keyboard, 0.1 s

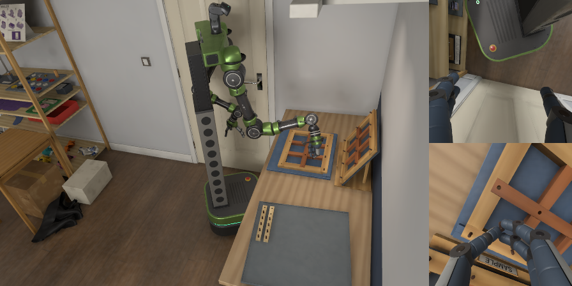R 439 1321 1519, -4 100 3, -24 -4 97, 0, tips 0 -7 145, 12 9 147, -12 4 145. L -39 1521 2088, 7 100 -2, -96 7 27, 126, tips 0 75 145, 12 -74 147, -12 -74 147. Base. Camera 2205, -8 60 80, 99 13 0

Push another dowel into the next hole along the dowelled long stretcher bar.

R> d19 w21 q1
